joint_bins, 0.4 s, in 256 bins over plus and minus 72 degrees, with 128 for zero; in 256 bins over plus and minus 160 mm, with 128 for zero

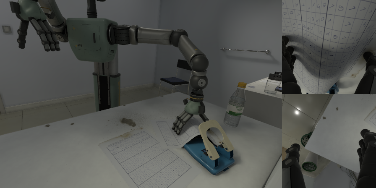R joints 135 -14 -124 61 -73 59 71, 553 78 1175, 0 0 -100, 0 100 0, 126, tips 0 -75 145, 23 74 147, 0 74 147, -23 74 147. L joints 74 93 -99 77 -59 6 12, 354 711 820, 12 4 -99, -43 90 -2, 126, tips 0 84 137, 23 -86 139, 0 -82 141, -23 -82 141. Torso joints 729. Camera 998 614 1206, -91 -24 -34, -27 96 5

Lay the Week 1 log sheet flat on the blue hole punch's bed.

128 127 128 127 128 129 128 255 128 128 128 128 128 128 128 128 128 128 128 128 128 128 128 127 128 128 128 255 128 136 126 128 128 128 128 127 128 128 127 129 128
